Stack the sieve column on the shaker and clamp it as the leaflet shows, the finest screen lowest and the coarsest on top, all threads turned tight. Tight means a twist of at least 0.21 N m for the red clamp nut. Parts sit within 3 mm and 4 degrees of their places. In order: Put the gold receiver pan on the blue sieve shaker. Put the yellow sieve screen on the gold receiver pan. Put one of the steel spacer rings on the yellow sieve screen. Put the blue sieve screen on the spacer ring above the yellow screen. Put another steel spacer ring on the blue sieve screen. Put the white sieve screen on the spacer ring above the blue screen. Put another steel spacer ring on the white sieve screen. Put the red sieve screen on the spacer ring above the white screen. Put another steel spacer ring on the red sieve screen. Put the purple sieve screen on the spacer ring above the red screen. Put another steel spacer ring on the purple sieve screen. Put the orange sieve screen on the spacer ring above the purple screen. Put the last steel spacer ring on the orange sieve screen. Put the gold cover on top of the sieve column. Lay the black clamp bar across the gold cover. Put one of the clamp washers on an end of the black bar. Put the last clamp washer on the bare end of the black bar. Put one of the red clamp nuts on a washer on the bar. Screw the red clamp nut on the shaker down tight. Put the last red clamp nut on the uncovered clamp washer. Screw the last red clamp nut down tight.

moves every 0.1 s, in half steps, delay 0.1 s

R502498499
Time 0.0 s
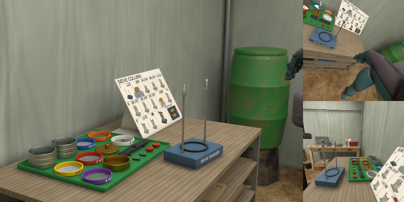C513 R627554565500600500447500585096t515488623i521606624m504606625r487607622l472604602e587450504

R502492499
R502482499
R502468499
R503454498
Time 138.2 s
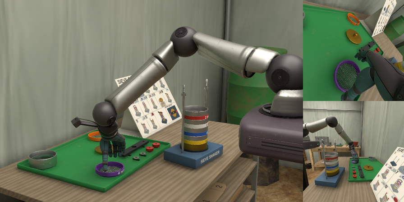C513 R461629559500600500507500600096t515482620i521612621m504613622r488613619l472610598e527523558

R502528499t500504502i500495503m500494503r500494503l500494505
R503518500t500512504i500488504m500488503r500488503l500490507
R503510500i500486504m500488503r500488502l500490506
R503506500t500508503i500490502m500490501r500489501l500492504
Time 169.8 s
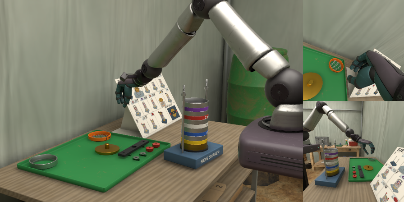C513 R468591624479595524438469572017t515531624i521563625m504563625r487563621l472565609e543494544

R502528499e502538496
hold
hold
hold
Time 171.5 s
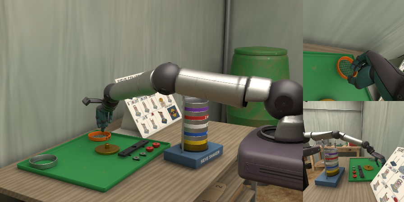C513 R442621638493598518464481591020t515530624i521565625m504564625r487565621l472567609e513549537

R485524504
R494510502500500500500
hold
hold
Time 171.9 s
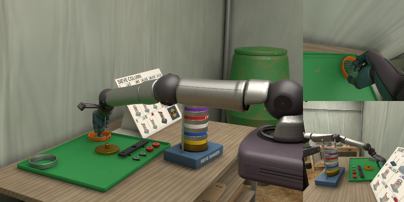C513 R439625638493598518465481592020t515530624i521565625m504564625r487565621l472567609e515559542

hold
hold
R504512499
R504526499
R506536498
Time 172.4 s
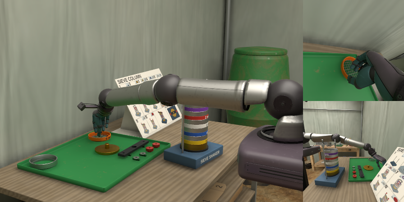C513 R439626639493598518465481592020t515530624i521565625m504564625r487565621l472567609e515560543

R506538498
R504526499
R504514499
hold
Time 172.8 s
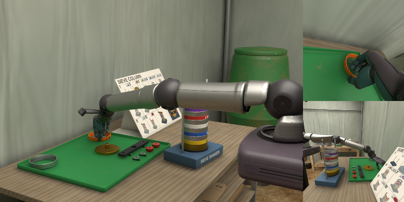C513 R440632638493598518465481592020t515530624i521565625m504564625r487565621l472567609e516563543

Rt500504500i500495500m500495500r500495500l500496500
hold
Rt500504500i500495500m500495500r500495500l500496500
Rt500503500i500495500m500495500r500495500l500496500
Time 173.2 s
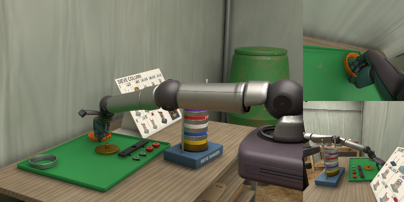C513 R440632638493598518465481592012t515533624i521560625m504560625r487561622l472563609e516563543

Rt500503500i500495500m500495500r500495500l500496500
Rt500503500i500495500m500495500r500495500l500496500
Rt500503500i500494500m500495500r500495500l500496500
Rt499500500i500497500m500498500r500494500l500495500
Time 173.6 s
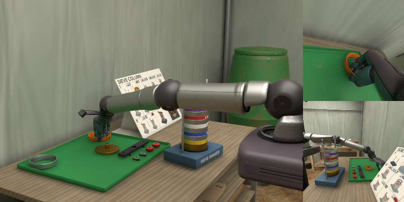C513 R440632638493598518465481592004t515536624i521555626m504554625r487555622l472558609e516563543

Rt500504498i500498498m500500499l500494500
Rt501509497i500496498m500500499r500498499
Rt501513496i499495498m500499499r500498499
R503490500t501511497i499494498
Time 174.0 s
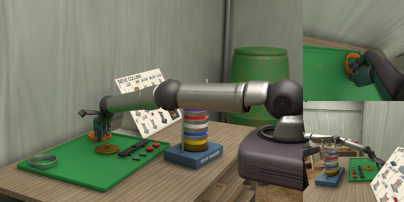C513 R440632638493598518465481592002t516536624i521554625m504553625r487551622l472552609e516563543

R503480500t500510497i499492497m500498499r501498499l501499500
R503462500l501498500
R503450498
R503450498
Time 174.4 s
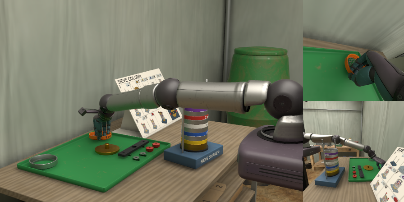C513 R440629639493598518465481592000t516538624i520554626m504551624r487552622l473550609e515560543

R502458496
R503474498
hold
hold
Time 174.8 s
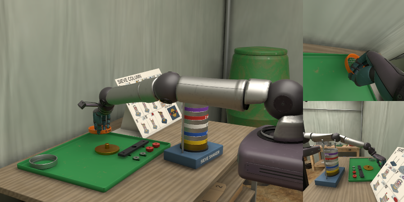C513 R440623638493598518465481592000t516538624i520554626m504551624r488552622l473550609e515557541

R503496500
hold
hold
R512490496
R526482491
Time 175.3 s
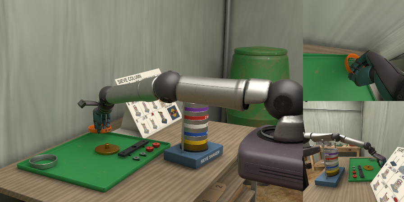C513 R440623638493598518465481592000t516538624i520554626m504551624r488552622l473550609e514556541

R547464480501498502500
R572450469501492502500
R595440460500486500500
R609436452502480499500
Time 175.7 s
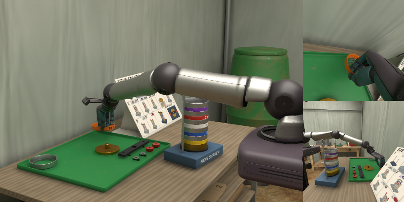C513 R445618636492598518464480591000t516538624i520554626m504551624r488552622l473550609e513546535

R615436447502474499500
R617434446502470499500
R617432446500468500500
R615430444500468500500
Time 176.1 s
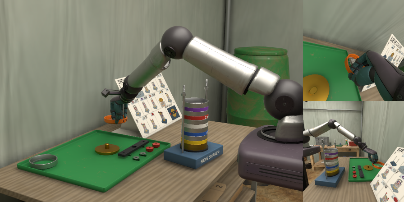C513 R465607628490598518451479585000t516538624i520554626m504551624r488552622l473550609e528510535

R614428445500466500500
R613426448502466499500
R611426452503466500500
R607426456501468502500t499509497
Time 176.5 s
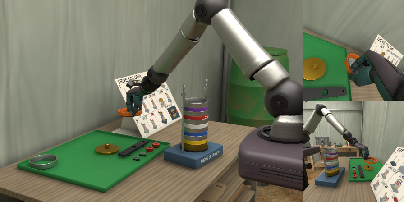C513 R483596620487598516437479575000t516538624i520554626m504551624r488552622l473550609e556490544

R603430458501470502500
R600434463501472502500
R597438466501474502500
R595442467500474500500
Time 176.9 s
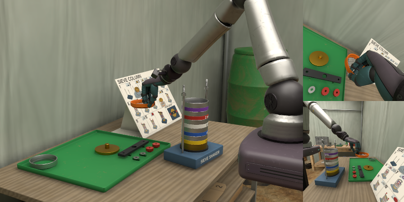C513 R498585613483597515426477563000t515538624i520554626m504551624r487552622l473550609e584483548

R595442467500474500500
R599446466498474501500e656506486
R605448464498474501500e654510473
R612456459500474503500e651518462
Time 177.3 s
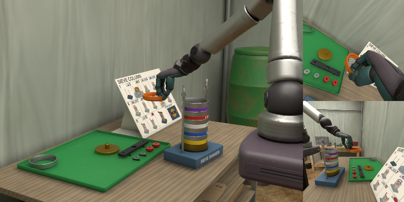C513 R511578608482597514418477553000t515538624i520554626m504551624r487552622l473550609e603482547

R619464452500472503500e655528454
R611474452500474503500e637530453
R585482464500480503500e596522458
R558492474497488502500e548506464
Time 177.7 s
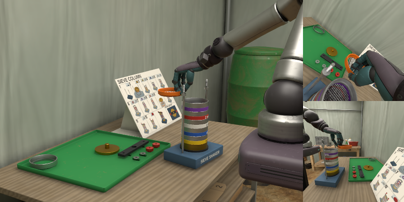C513 R530572600479597512411476539000t515538624i520554626m504551624r487552622l473550609e629486538

R539504479494492499500e489478458
R530504483e438452444
R526498488498496501500e423448440
R523494490e436460448
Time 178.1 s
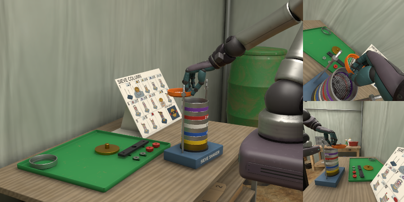C513 R537572596479597508409478535000t515538624i520554626m504551624r487552622l473550609e625481530

R524494492502498503500e456472458
R524498489501496502500e462478466
R526500488501496502500e461480467
R537504480e449478458
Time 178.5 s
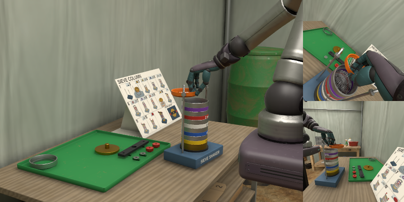C513 R540571595478597509409476533000t515538624i520554626m504551624r487552622l473550609e618477524

R550508470e439476448
R550508470501498502500e443480453
R541508475e457486465
R526506485
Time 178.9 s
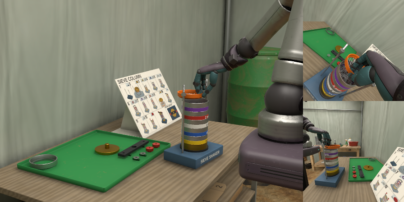C513 R547573591477597509408475532000t515538624i520554626m504551624r487552622l473550609e609473517

hold
hold
hold
hold
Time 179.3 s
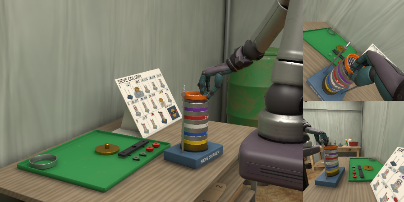C513 R550573589477597509408475531000t515538624i520554626m504551624r487552622l473550609e608473516

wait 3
R499500498
hold
hold
R500504497502500499500
R500510497e495500504
R500514497t498508497e498500507
R500516497e498500511
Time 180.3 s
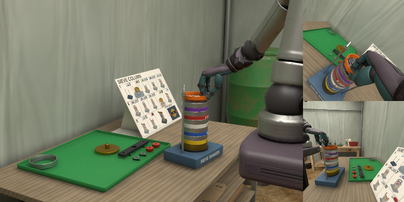C513 R550574589477597509408475531000t515538624i520554626m504551624r487552622l473550609e608473516

R500514500e501502512
R500512500e500502510
R500508500e500502507
hold
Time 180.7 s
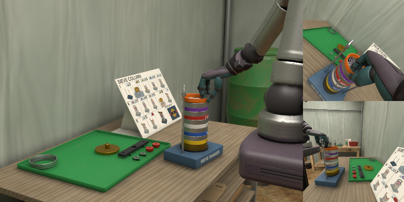C513 R549576589477597509408476531000t515537624i520554625m504551624r487552622l473550609e607473518

hold
hold
hold
R502500499t500509498i500493498
Re490498500
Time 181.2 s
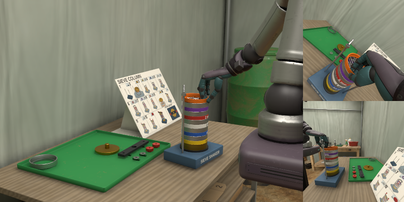C513 R549577589477597510408476531000t515537624i520554626m504551624r488552622l473550609e607473518

R502502499t500506498i500495498r500498499
Rt500502499i500498499r500499500
Rt500499500i500501500m500501500r500501500l500501500
Rt500497500i500503500m500504500r500503500l500504500
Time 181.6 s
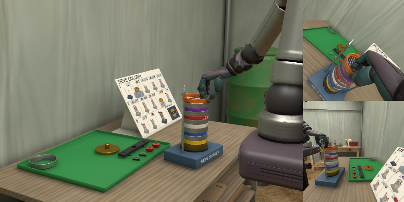C513 R550577589477597509408475531001t515537624i521554626m504551624r487552622l473550609e606473518

Rt500495500i499505500m500506500r500505500l500506500
Rt500493500i500509499m500509501r500509499l500511500
Rt500496500i500507499m500508501r500509500
Rt500499500i501503500m500505501l500508500
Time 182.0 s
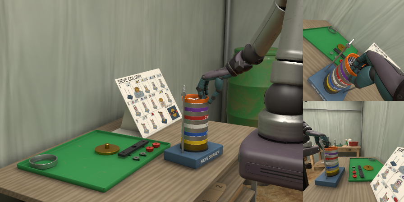C513 R550577589477597509408476531014t515531624i520562625m504559624r487559621l473559609e606473518

Rl500505500
hold
hold
R502488499e479496486
R500474500e465492473
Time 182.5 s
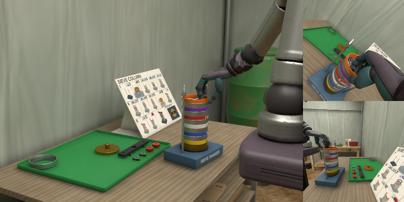C513 R550577589477597509408476531017t515531624i521563625m504562625r487564622l473565609e606473518

R495460504e457492465
R485452506e462492466
R461452514
R431454524500502500500t500498500i500501500m500502500r500501500l500502500
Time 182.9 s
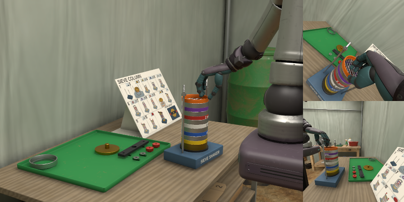C513 R548571589477597509408476531017t515531624i521563625m504562625r487564622l473565609e600472513

R400462527501506502500
R379472525501508502500i500501500
R365484516501510502500
R359496505501512502500
